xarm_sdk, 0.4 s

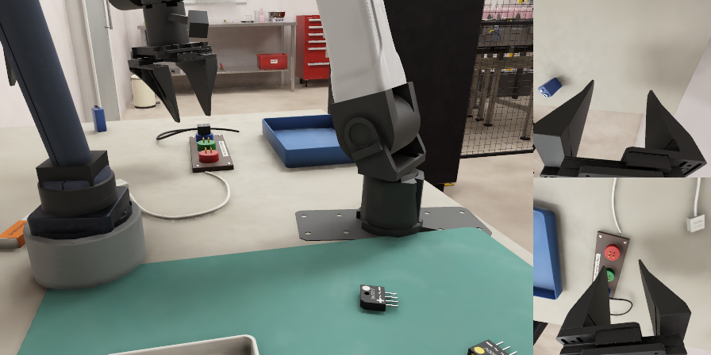R 247 -68 87, -2 -6 -100, -57 82 -4, 45. L 397 296 114, -6 -4 -100, -5 100 -3, 75. Camera -360 -160 220, 93 -2 -36, -3 -100 -2
right.set_servo_cartesian([247.2, -68.2, 87.3, -177.7, -3.1, -145.7])
right.set_gripper_position(510)
left.set_servo_cartesian([397.4, 295.6, 113.9, -178.1, -3.3, -177.2])
left.set_gripper_position(850)

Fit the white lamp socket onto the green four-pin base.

right.set_servo_cartesian([192.4, 11.1, 65.1, -177.5, -3.5, -135.6])
